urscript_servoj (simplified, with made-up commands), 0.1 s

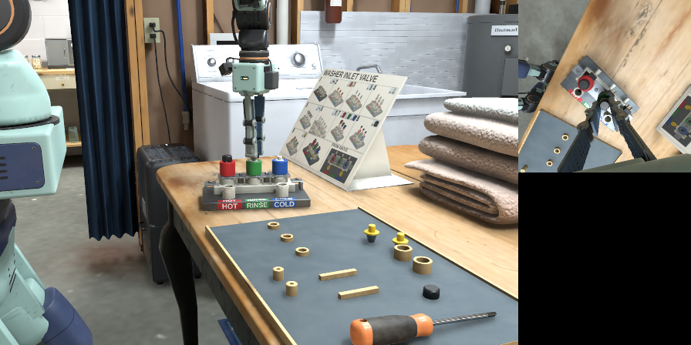R joints -5 53 44 92 137 -54 105, 478 304 882, 0 0 -100, 66 76 0, 21. Torso joints 375. Camera 160 -765 1112, 28 93 -25, 96 -29 0
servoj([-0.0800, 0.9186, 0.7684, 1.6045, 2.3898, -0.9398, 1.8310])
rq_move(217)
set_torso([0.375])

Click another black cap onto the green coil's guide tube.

servoj([-0.0827, 0.9238, 0.7645, 1.6040, 2.3860, -0.9348, 1.8333])
rq_move(230)
